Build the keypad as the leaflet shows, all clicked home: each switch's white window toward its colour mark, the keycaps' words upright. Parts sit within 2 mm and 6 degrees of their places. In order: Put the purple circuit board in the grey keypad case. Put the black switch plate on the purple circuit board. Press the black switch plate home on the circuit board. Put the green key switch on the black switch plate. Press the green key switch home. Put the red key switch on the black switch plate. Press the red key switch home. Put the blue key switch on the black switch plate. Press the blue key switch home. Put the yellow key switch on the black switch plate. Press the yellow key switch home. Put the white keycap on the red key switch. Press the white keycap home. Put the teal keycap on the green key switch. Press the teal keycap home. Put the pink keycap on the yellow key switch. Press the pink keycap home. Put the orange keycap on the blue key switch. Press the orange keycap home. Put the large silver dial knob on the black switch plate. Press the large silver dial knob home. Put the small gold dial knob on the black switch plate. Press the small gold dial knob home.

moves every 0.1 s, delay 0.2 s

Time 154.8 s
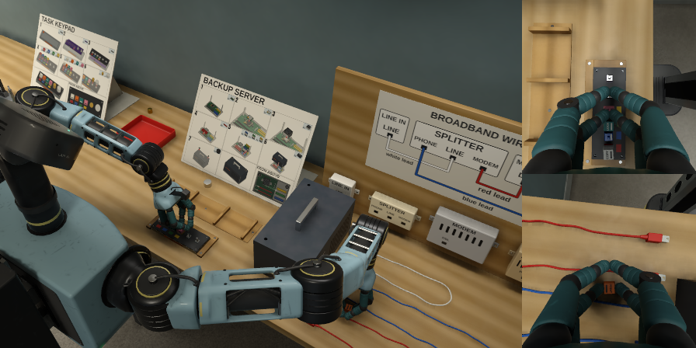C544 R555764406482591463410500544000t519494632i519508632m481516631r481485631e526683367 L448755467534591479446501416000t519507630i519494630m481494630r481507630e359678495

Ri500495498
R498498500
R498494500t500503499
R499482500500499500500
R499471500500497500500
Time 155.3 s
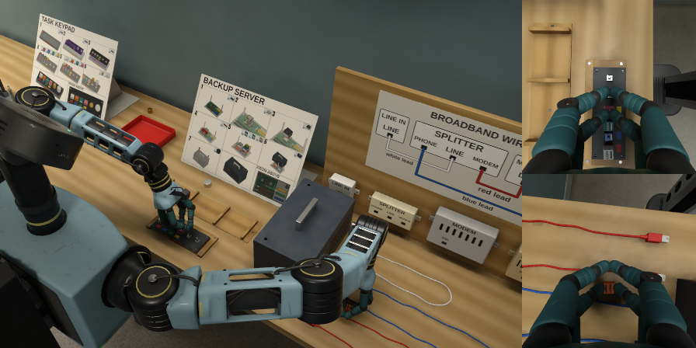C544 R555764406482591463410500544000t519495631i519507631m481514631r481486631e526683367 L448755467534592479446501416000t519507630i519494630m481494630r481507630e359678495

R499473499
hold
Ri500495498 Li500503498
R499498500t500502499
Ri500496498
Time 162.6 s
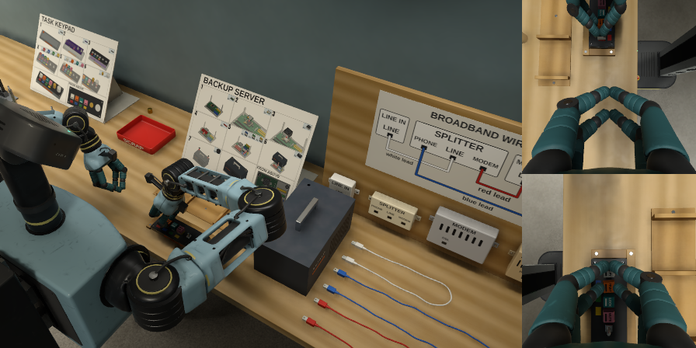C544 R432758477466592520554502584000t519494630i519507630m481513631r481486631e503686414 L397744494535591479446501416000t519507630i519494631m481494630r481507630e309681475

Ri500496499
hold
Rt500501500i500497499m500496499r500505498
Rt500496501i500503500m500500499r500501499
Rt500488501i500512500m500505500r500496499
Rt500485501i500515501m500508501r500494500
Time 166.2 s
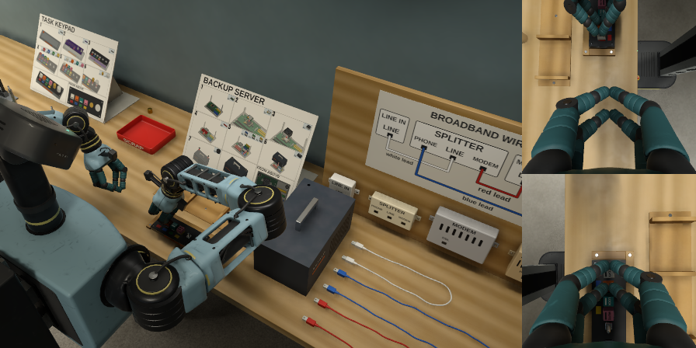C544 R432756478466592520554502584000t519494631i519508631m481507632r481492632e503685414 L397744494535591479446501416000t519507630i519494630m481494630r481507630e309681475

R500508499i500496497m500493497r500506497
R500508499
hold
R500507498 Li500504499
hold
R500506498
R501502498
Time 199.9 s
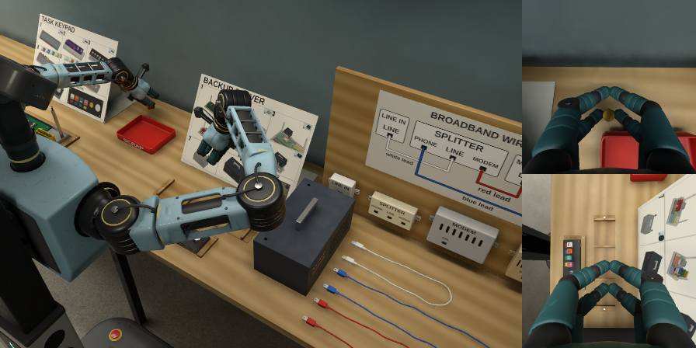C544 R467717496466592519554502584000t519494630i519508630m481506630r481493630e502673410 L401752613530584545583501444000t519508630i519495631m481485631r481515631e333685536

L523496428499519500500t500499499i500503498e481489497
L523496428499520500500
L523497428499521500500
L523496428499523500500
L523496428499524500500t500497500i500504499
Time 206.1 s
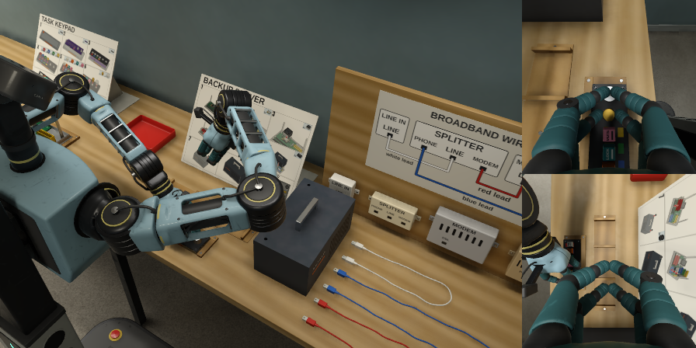C544 R467717496466592520554502584000t519494630i519507631m481506630r481493630e502673410 L453758464548582469445500416001t519510631i519493631m481484631r481516631e370686525

Li500495500
hold
hold
L498497500
Ri500497499 L498492500
L498488500
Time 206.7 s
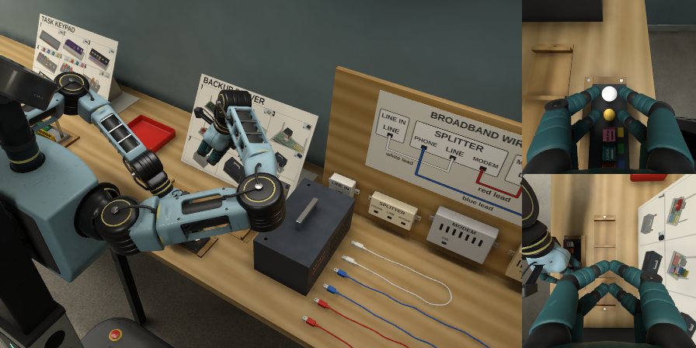C544 R467717496466592520554502584000t519494630i519507631m481506630r481493630e502673410 L453758464548582469445500416021t519519631i519482631m481481631r481519631e370686525

L499488500
L499491500t500496500i500504500m500505500r500495500
L498495500
Lt500496500r500495500
Lt500496500i500504500m500505500r500495500
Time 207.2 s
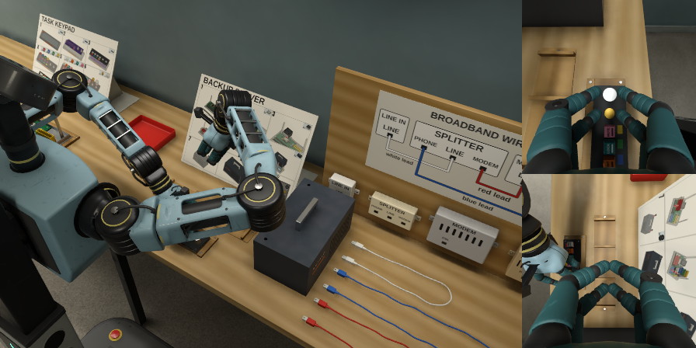C544 R467717496466592520554502584000t519494630i519508631m481506630r481493630e502673410 L453754464548582469446500416020t519518631i519482631m481482631r481518631e370684526

Lt500496500i500504500m500505500r500495500
Lt500496500i500504500m500505500r500495500
L498501500t500496500i500504500m500505500r500495500
L498502500t500496500i500504500m500505500r500495500
L499504499t500496500i500504500m500505500r500495500
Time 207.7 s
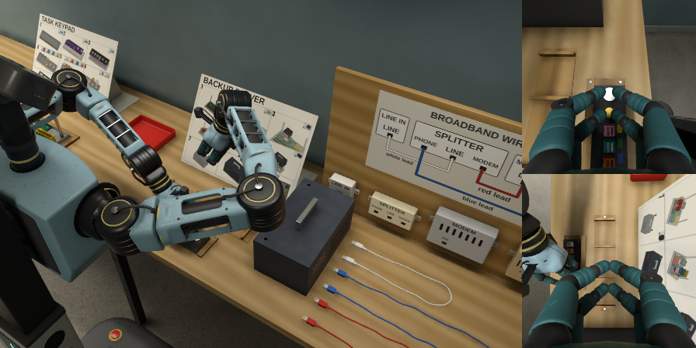C544 R467717496466592520554502584000t519494630i519508631m481506630r481493630e502673410 L453754464548582469445500416006t519511631i519488631m481490631r481510631e370683526

L499505499t500496500i500504500m500504500r500496500
L500506499t500496500i500504500
L500508499t500499500i500501500r500498499
L500510499t500496498i500507497m500510496r500491496
L500510500t500498499i500504498m500507497r500494498
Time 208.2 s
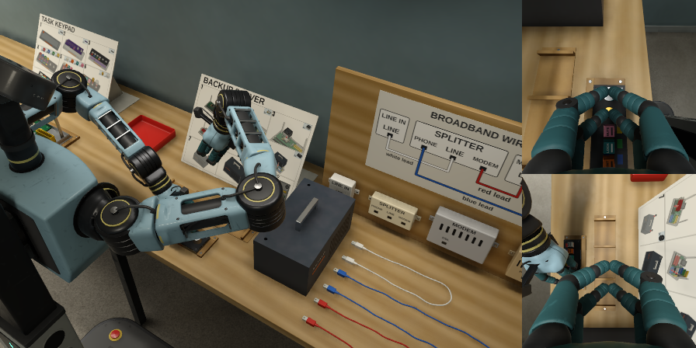C544 R467717496466592520554502584000t519494630i519508631m481506630r481493630e502673410 L453754464548582469445500416000t519506631i519492631m481493632r481506631e370684526

Lt500498499
L501509500500500500500
hold
L501509501r500495499
L500506501
L499501501
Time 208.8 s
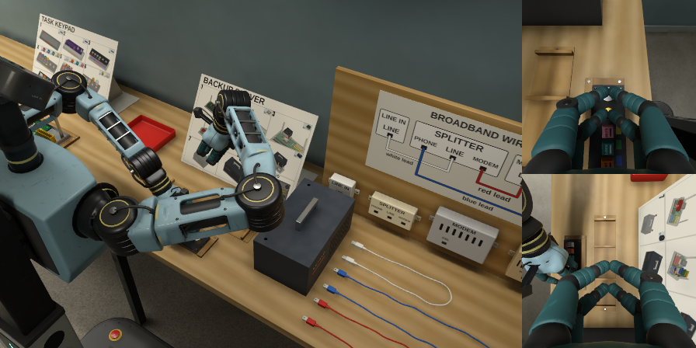C544 R467717496466592520554502584000t519494630i519508631m481506630r481493630e502673411 L453755463548582469445500416000t519506631i519493631m481492632r481506630e370684526

L499497502
L499495502
L499494501m500507497
L498495499t500497499i500504498m500507497r500494498
hold
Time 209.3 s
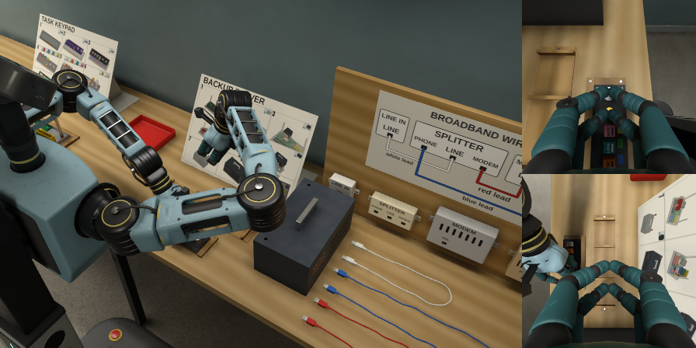C544 R467717496466592520554502584000t519494630i519508631m481506630r481493630e502673411 L453754464548582469445500416000t519506631i519493631m481493632r481505631e370684526

hold
hold
Rm500498499r500502499 L499494500r500495498
Rt500493501i500506500m500508501r500493501 L499487500t500498499m500506497r500496498
Rt500476502i500523501m500526502r500475502 L498476500t500507501i500494501m500496500r500506501
Rt500469502i500533501m500537501r500464501 L498467499t500525502i500477502m500477501r500525502
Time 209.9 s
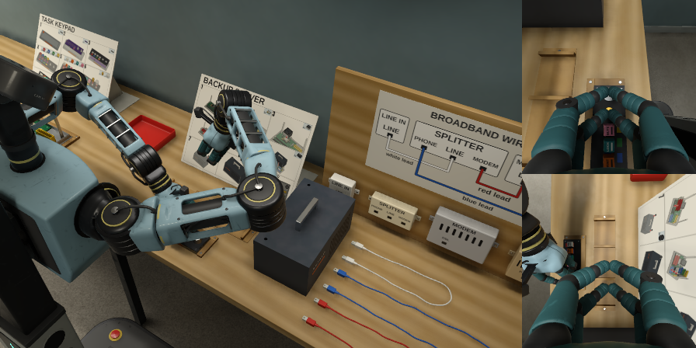C544 R467717496466592520554502584000t519494630i519508631m481506630r481493630e502673410 L453753464548582469445500416000t519506631i519493631m481493632r481505631e369683526

Rt500470500i500530500m500532500r500469500 L497459497t500533501i500466501m500465500r500536501
L496453495t500530499i500469500m500468499r500533499e494473501
L494454492
Rt500497499m500503499r500497499 L493458490m500491498r500509498
L492466490m500497499
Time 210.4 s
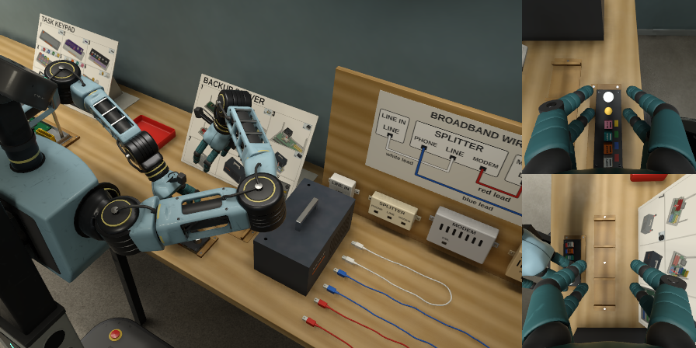C544 R467717496466592520554502584063t519460632i519539632m481541632r481459632e502673410 L452740463548582469446500416053t519536632i519466633m481466633r481534633e368676527

L493473492
Rr500501500 L495483495
Rm500499500
hold
hold
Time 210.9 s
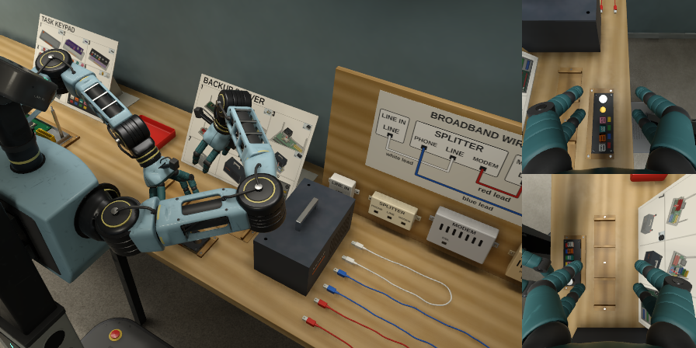C544 R467717496466592520554502584069t519457631i519542631m481544631r481456631e502673410 L450726460548582469446500416069t519543631i519457632m481457631r481543631e366668526

hold
L498500499
hold
hold
hold
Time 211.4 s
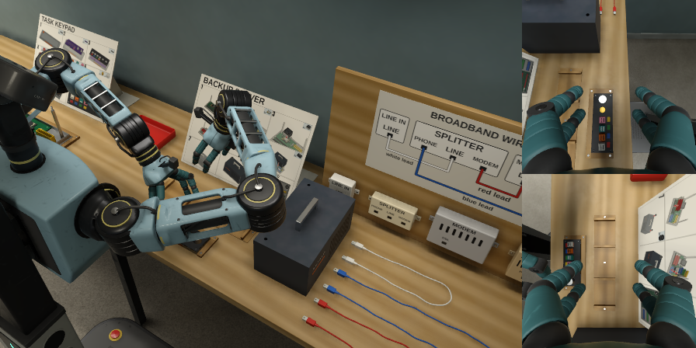C544 R467717496466592520554502584069t519457631i519542631m481543631r481457631e502673410 L450725460548582469445500416069t519543631i519457632m481457631r481543631e366668526

hold
hold
hold
hold
hold
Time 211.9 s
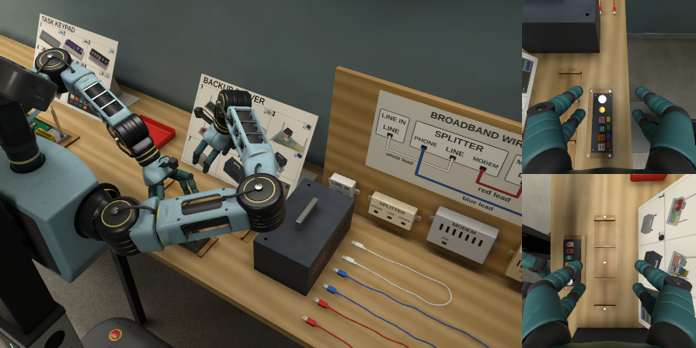C544 R467717496466592520554502584069t519457631i519542631m481543631r481457631e502673410 L450725460548582469445500416069t519543631i519457632m481457631r481543631e366668526

done
